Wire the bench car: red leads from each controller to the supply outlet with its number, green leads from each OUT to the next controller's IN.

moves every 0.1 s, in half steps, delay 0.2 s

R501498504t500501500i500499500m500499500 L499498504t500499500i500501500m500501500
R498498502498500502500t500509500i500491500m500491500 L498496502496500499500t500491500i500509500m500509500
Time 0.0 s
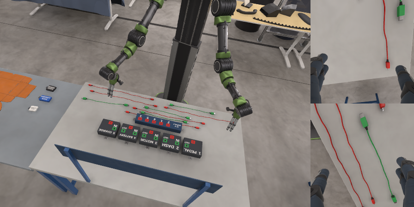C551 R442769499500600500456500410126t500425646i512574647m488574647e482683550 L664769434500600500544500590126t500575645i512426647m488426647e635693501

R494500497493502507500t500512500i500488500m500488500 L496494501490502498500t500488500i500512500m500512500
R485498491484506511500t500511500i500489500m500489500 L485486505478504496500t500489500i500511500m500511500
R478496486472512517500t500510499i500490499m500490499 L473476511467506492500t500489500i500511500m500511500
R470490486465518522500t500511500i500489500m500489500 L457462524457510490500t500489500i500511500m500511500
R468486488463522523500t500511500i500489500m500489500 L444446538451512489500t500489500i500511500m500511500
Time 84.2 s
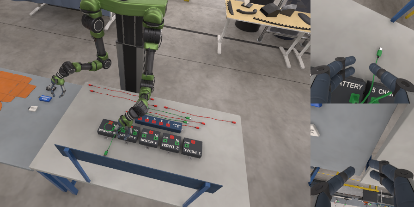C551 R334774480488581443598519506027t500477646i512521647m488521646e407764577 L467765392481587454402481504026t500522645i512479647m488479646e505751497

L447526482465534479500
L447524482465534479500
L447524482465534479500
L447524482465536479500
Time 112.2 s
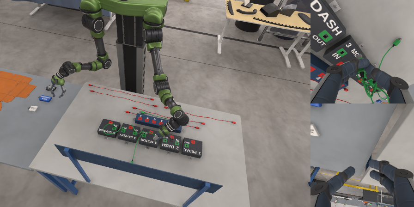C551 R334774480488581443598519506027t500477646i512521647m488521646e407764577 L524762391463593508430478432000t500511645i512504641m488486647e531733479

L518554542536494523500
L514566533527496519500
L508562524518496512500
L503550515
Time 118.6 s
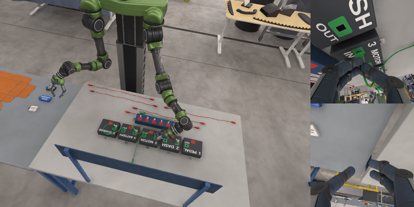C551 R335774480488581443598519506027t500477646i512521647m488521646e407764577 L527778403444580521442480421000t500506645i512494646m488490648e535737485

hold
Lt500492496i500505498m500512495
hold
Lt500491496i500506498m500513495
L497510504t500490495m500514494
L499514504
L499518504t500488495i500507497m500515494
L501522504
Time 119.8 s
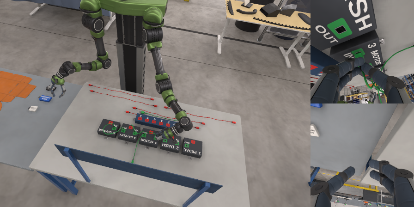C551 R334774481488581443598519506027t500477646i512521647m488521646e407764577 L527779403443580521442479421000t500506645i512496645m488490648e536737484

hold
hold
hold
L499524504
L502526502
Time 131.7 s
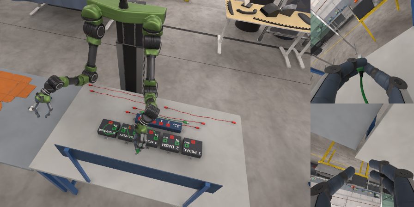C551 R334760424496572431593528523027t500477646i512521647m488521646e385768534 L496751368488542410436566539000t500510644i512500643m488487647e511757488

L535490519482530458500
L535492521484530458500
L535492521484530458500
L532494523486530459500
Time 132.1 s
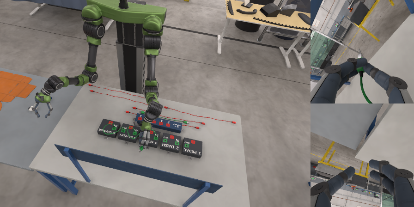C551 R334760424496572431593528523027t500477646i512521647m488521646e385768534 L501748371484537408458582540000t500510644i512500643m488487647e513758489

L532494523486532459500
L532496525488532459500
L532496525488532459500
L530496526487532461500
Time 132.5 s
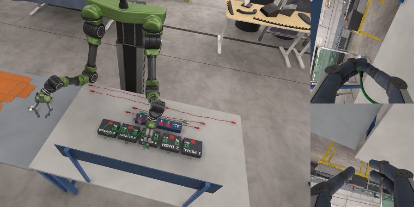C551 R334760424496572431593528523027t500477646i512521647m488521646e385768534 L506747374477534409484591538000t500510644i512500643m488487647e515759490

L530494526487534461500
L530496526487534461500
L529494528489536461500m500516493
L529496528489536461500
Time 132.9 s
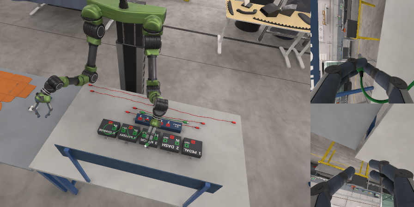C551 R334760424496572431593528523027t500477646i512521647m488521646e385768534 L511747378468534412510594532000t500510644i512500643m488487647e517760492

L531498528489536461500
L529498530489534461500
L531498530490534459500
L529498530490534459500
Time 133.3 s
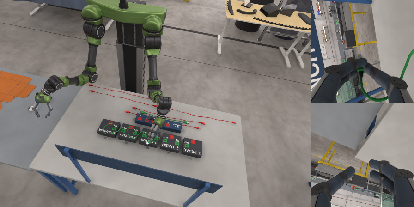C551 R334760424496572431593528523027t500477646i512521647m488521646e385768534 L514746381459536416531592524000t500510645i512501643m488487647e519760493

L529498530490536459500t500492497i500501499m500517492
L529498530489536461500t500490496i500503498m500519491
L531500530489536461500t500491496m500518491
L531500530491536462500t500493497i500499500m500515493
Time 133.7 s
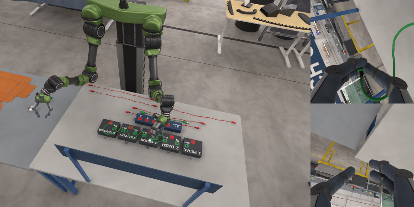C551 R334760424496572431593528523027t500477646i512521647m488521646e385768534 L519746386452541423556583509000t500510645i512501643m488487647e521761494

L531500530492534460500i500499500
L531500528492534460500
L531500528490534459500
L531500528490534459500
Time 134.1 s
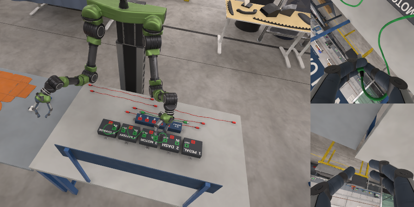C551 R334760424496572431593528523027t500477646i512521647m488521646e385768534 L524747390447548430572569494000t500510645i512500643m488487647e523762496

L534500527490534459500
L534502527490534459500
L534502527490532457500
L534504527490532457500
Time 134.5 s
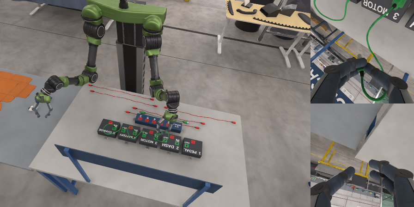C551 R334760424496572431593528523027t500477646i512521647m488521646e385768534 L528747394446555436581554478000t500510645i512500643m488487647e525762497

L536502525490530457500
L536504523490530457500
L537508521490530457500
L537516521490530455500
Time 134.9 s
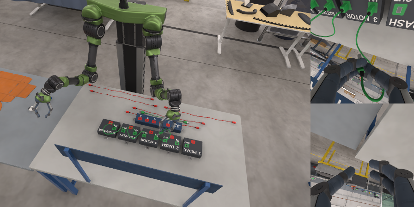C551 R334760424496572431593528523027t500477646i512521647m488521646e385768534 L534748398450565443586531460000t500510645i512500643m488487647e526763499

L539540520490530455500
L539564518490528455500
L536586515492524460500
L532600514493520464500
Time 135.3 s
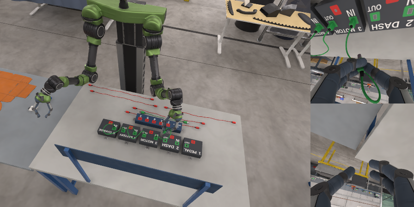C551 R334760424496572431593528523027t500477646i512521647m488521646e385768534 L540752401457573447583509445000t500510645i512500643m488487647e526765502

L522604512495514475500
L512602511
L504584509
L501562506
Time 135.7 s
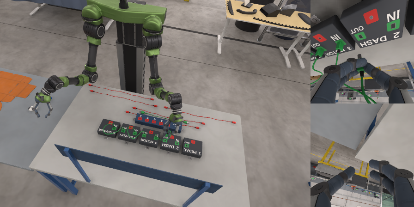C551 R334760424496572431593528523027t500477646i512521647m488521646e385768534 L545767403465578449577493436000t500510645i512500643m488487647e524769510

L499536504498500498500
L499518504
hold
hold
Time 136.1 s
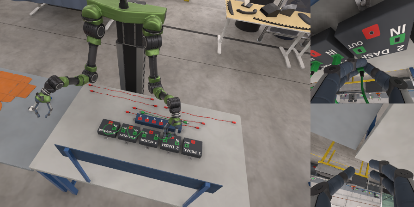C551 R334760424496572431593528523027t500477646i512521647m488521646e385768534 L545777404466579449576491436000t500510645i512500643m488487647e522772516

L500498502
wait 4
L498496500
hold
hold
hold
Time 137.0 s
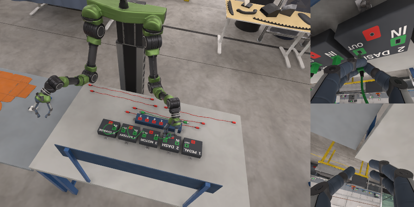C551 R334760424496572431593528523027t500477646i512521647m488521646e385768534 L545777404467579448576490436000t500510645i512500643m488487647e521772517

Lt500493497m500516492
hold
hold
hold
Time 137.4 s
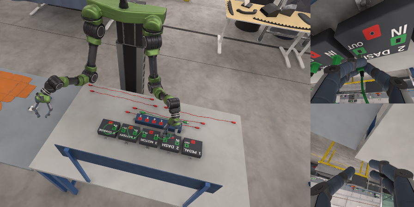C551 R334760424496572431593528523027t500477646i512521647m488521646e385768534 L545777403466579448576490436000t500511645i512500643m488488646e521772516

L496502501507494493500
L492504500513486486500m500514494
L490504500516482483500
L489504502514482482500
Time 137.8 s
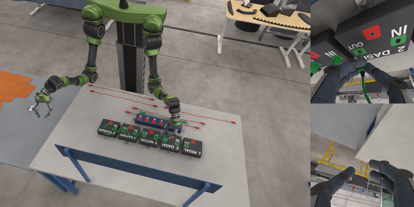C551 R334760424496572431593528523027t500477646i512521647m488521646e385768534 L545777403468580449577490437000t500511645i512500643m488488646e521772516

L493506503511488486500
L496510501
L498512502
L500514502
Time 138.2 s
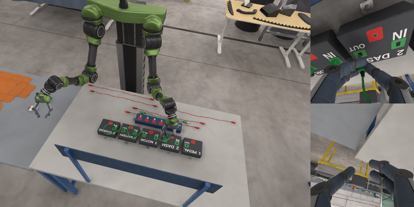C551 R334760424496572431593528523027t500477646i512521647m488521646e385768534 L544779403479586453581488442000t500511645i512500643m488488646e519771514

hold
Lt500491497i500502500m500515493
Lt500488495i500504499m500517492
Lt500485494i500505498m500519491
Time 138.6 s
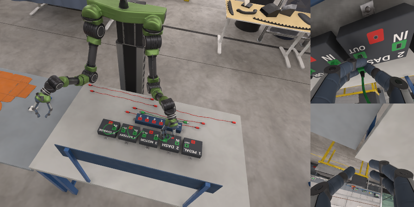C551 R334759424496572431593528523027t500477646i512521647m488521646e385768534 L544780403481586453581487443000t500511645i512500643m488488646e519771514

Lt500483492i500506497m500521490
Lt500480490i500507495m500523488
L498506502t500475486i500512493m500527485
L498508500t500469481i500515490m500532481
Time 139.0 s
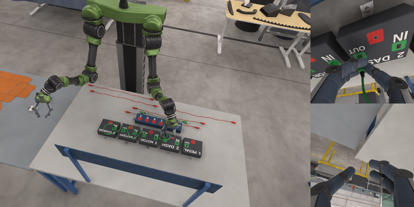C551 R334760424496572431593528523027t500477646i512521647m488521646e385768534 L544780403481586453581487443000t500511645i512503642m488488646e519771514

L496512499500500502500t500469480i500515490m500533480
L498516500
L498518500m500534479
L498520500t500471482
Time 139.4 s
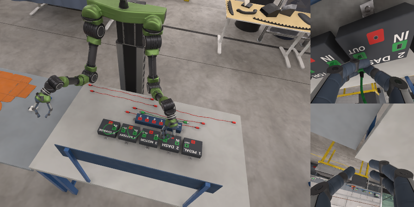C551 R334760424496572431593528523027t500477646i512521647m488521646e385768534 L543780403481586453581487443000t500509644i512506640m488488646e519771514

L498522500
hold
L498518502
hold
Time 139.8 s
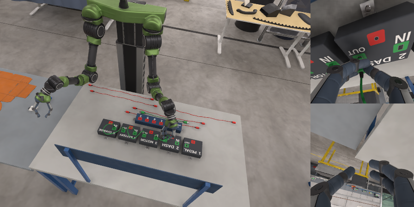C551 R334760424496572431593528523027t500477646i512521647m488521646e385768534 L543782403480586453581487443000t500509643i512506640m488488646e519772515

hold
L500506502t500477488i500510494m500527486
L498498502t500492496i500504498m500510496
L498496502t500501500i500499500m500499500
L498496502t500502500i500498500m500498500
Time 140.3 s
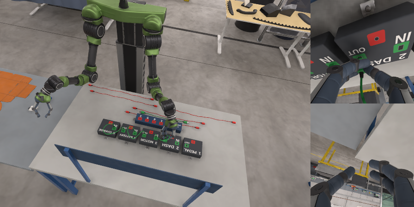C551 R334760424496572431593528523027t500477646i512521647m488521646e385768534 L543782403480586453581487443000t500509643i512506640m488487646e519772515

L500490502t500502500i500497500m500498500
L500484500
L502478500t500499500m500499500
L502478500
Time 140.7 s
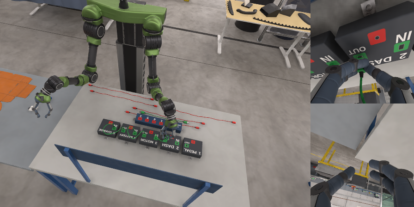C551 R334760424496572431593528523027t500477646i512521647m488521646e385768534 L543781403480586453581488443001t500512644i512503640m488485646e519771514

L502484500
Lt500502500i500490503m500501500
L500494502t500503501i500487505
Lt500504501i500486505
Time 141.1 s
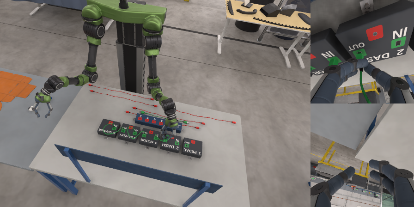C551 R334760424496572431593528523027t500477646i512521647m488521646e385768534 L543778402480586453581488443001t500511644i512502641m488484646e519771513

Li500488504
Li500494502
Lt500497501i500502501m500504500
hold
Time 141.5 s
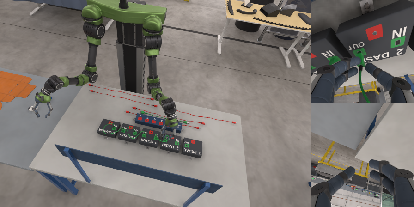C551 R334760424496572431593528523027t500477646i512521647m488521646e385768534 L543778402480586453581488443012t500515645i512487646m488485646e519771513

Lt500496500m500504500
Lt500495500i500505500m500505500
Lt500495500i500505500m500505500
Lt500495500i500505500m500505500
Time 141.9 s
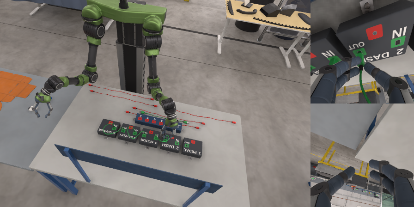C551 R334760424496572431593528523027t500477646i512521647m488521646e385768534 L543778402480586453581488443005t500512645i512490647m488489646e519771513

Lt500500499i500506500m500500499
Lt500500499i500506499m500500499
Li500507499
L500502500t500494498i500504498m500505499
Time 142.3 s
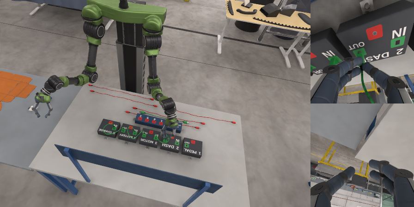C551 R334760424496572431593528523027t500477646i512521647m488521646e385768534 L543778403480586453581488443000t500509646i512494648m488491647e519771513

L500504500t500493498i500503498
L500508500
L500510500i500503498
L500512502t500494498i500504498m500505498
Lm500506498
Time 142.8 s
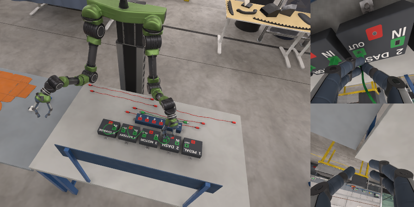C551 R334760424496572431593528523027t500477646i512521647m488521646e385768534 L543778402480586453581488443000t500507645i512496646m488492647e519771513

Lt500493497i500505498m500507497
hold
Lt500491496i500506497m500508497
hold
Lt500490495i500507496m500509496
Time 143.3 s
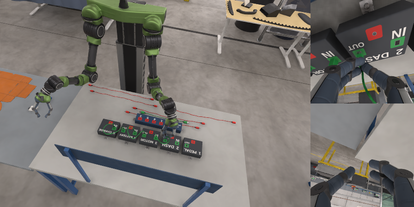C551 R334760424496572431593528523027t500477646i512521647m488521646e385768534 L543778403480586453581487443000t500507645i512497646m488492647e519771513

L498514502
L497518504t500488494i500508496m500511495
L497522506
L497526507
L497528506t500487494i500509496m500512495
L497530506
L497530504
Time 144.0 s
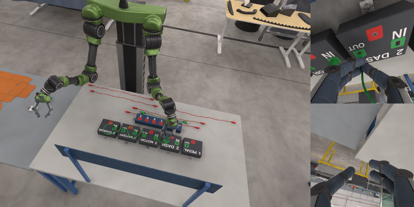C551 R334759424496572431593528523027t500477646i512521647m488521646e385768534 L543778403480586452581487443000t500506644i512498645m488491647e519771514

hold
hold
hold
hold
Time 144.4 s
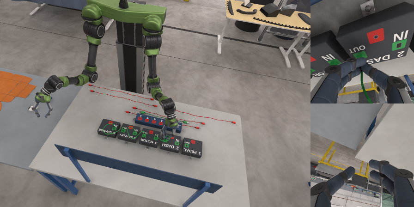C551 R334760424496572431593528523027t500477646i512521647m488521646e385768534 L543780403481585452581487443000t500506644i512499645m488491647e519772515

L500526502
L501528504
L501530504
L501526504i500507497
L500512502t500494497i500501499m500507496
L500496502t500506500i500489501m500497499
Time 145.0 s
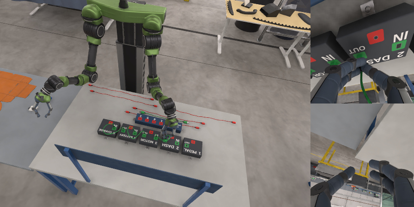C551 R334760424496572431593528523027t500477646i512521647m488521646e385768534 L544780404480585451581486443000t500506644i512499645m488491647e519772515

L501486506502500500500t500515502i500481502m500489500
L504476513t500517502i500482502m500488500
L505474515t500514502
L504480513498500500500t500505500
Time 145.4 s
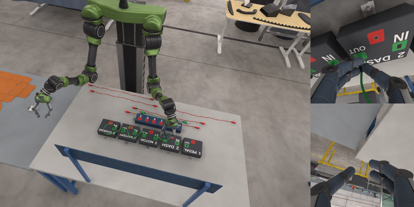C551 R334760424496572431593528523027t500477646i512521647m488521646e385768534 L544780404480586453581488443004t500511644i512491645m488488646e519772515

Lm500499500
Lt500499500
hold
hold
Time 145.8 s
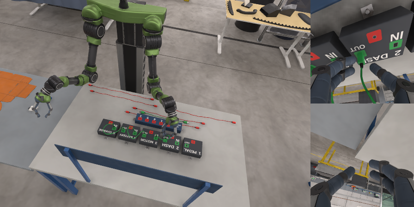C551 R334759424496572431593528523027t500477646i512521647m488521646e385768534 L544777405480586452581487443027t500523645i512479647m488479646e519772515

L508472520497496504500
L516448536496492509500
L524438545490482518500
L526448546486476528500
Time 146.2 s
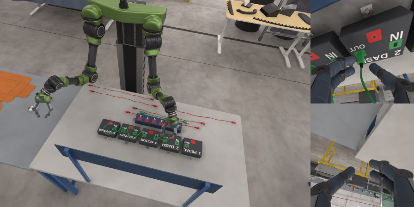C551 R334760424496572431593528523027t500477646i512521647m488521646e385768534 L544776405480585452581487444026t500522645i512479647m488479646e519772515

L525466537485470534500
L523480531483468537500
L520490524483466537500
L518496522483466537500
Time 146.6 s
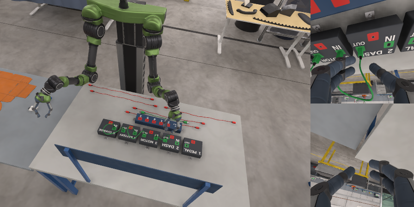C551 R334760424496572431593528523027t500477646i512521647m488521646e385768534 L548768412476580445588494453026t500522645i512479647m488479646e520772518

L518496522483466537500
L518498522484466540500
L518498522484466540500
L518498522484466540500
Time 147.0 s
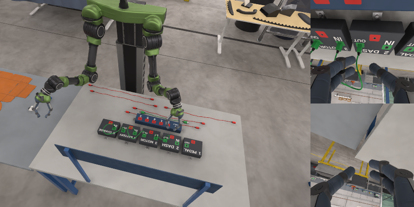C551 R334760424496572431593528523027t500477646i512521647m488521646e385768534 L551767415472569433595509470026t500522645i512479647m488479646e520774523

L516498521482466539500
L516498521482466539500
L516498521482466539500
L516500523484466540500
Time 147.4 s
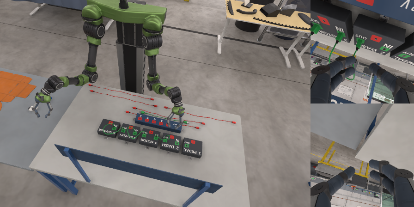C551 R334760424496572431593528523027t500477646i512521647m488521646e385768534 L553766417472557423595527485026t500522645i512479647m488479646e519775529

L516500523484466540500
L516500523484466540500
L516500521484466540500
L516500521484466540500
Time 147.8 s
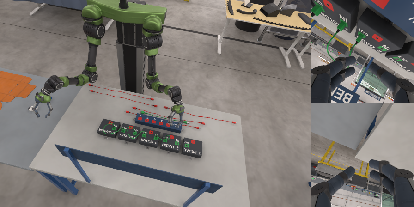C551 R334760424496572431593528523027t500477646i512521647m488521646e385768534 L556766420476544413589546499026t500522645i512479647m488479646e516776534

L514500521484468540500
L514502521484468540500
L514502521484468540500
L514502521484466540500
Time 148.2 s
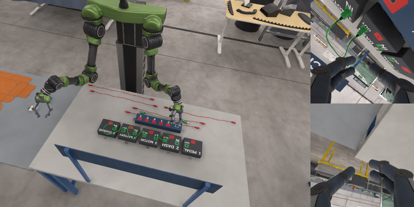C551 R334760424496572431593528523027t500477646i512521647m488521646e385768534 L558766423483533407578561508026t500522645i512479647m488479646e514777539

L514502521484466540500
L514502521484466540500
L514502521484468540500
L514502521484468540500
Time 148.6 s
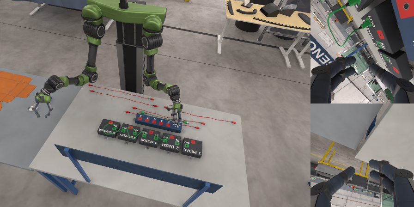C551 R334760424496572431593528523027t500477646i512521647m488521646e385768534 L561766426496522402559579515026t500522645i512479647m488479646e511777543

L514504521486468540500
L514504521486466540500
L514504521486466540500
L514504521484466540500
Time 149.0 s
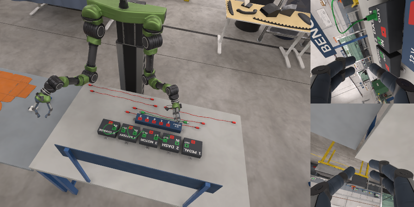C551 R334760424496572431593528523027t500477646i512521647m488521646e385768534 L563766429509514401539591516026t500522645i512479647m488479646e509777547

L515504519484468540500
L515506519484468540500
L515506519484468542500
L515506519486468542500
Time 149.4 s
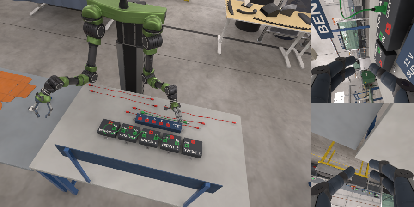C551 R334760424496572431593528523027t500477646i512521647m488521646e385768534 L566767432524510403516598514026t500522645i512479647m488479646e507777550

L517506520486466542500
L516506521486466540500
L516506521486466540500
L514506521484468540500
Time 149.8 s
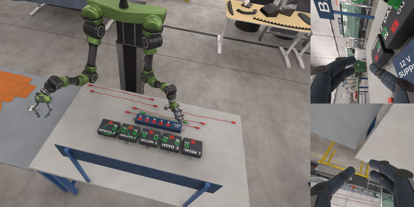C551 R334760424496572431593528523027t500477646i512521647m488521646e385768534 L569768434538509408492599507026t500522645i512479647m488479646e506777552

L517508520484468540500
L517508520484466540500
L517508520486466540500
L517508520486466540500
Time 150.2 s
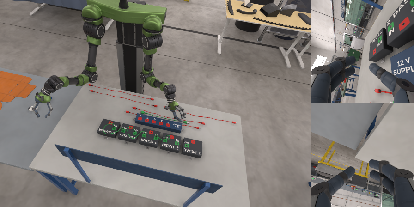C551 R334760424496572431593528523027t500477646i512521647m488521646e385768534 L571769437551512415471596496026t500522645i512479647m488479646e505777554

L517510520486466540500
L517510518486466540500
L517508518486466540500
L517508518486466540500
